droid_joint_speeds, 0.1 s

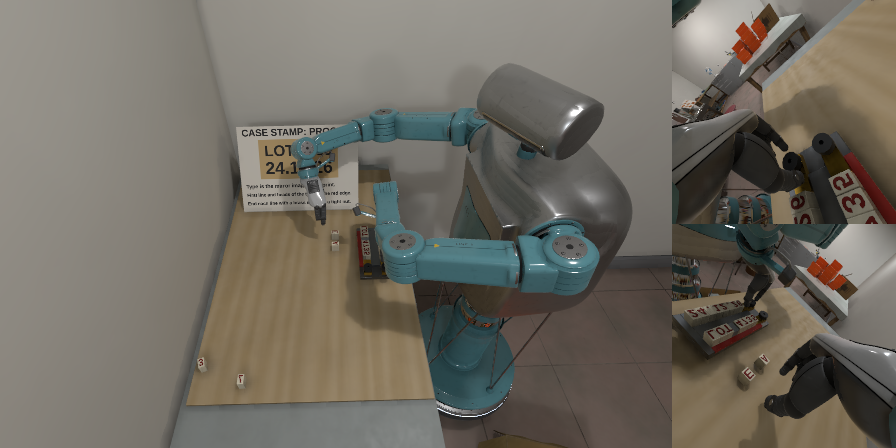R joints 83 33 -75 63 -69 82 109, 547 -181 107, -7 -4 -100, -15 99 -3, 22, tips 15 21 124, 15 73 125, 6 43 74. L joints 86 -11 -101 82 89 -115 -163, 354 -13 54, 0 0 -100, 17 -98 0, 22, tips 16 -21 125, 15 -73 126, 6 -44 74. Torso joints 277. Base. Camera 513 650 925, -1 -70 -72, -100 3 -1

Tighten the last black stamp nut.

[0.00, 0.00, 0.00, 0.00, 0.00, 0.00, 0.00, 0.77, 0.000, 0.000, 0.000, 0.000, 0.000, 0.000, 0.000, 0.000, 0.000, 0.34, 0.00, -0.02, 0.14, 0.37, 0.05, 0.08, 0.77, 0.000, 0.000, 0.000, 0.000, 0.000, 0.000, 0.000, 0.000, 0.000, 0.000, 0.000, 0.000, 0.00]
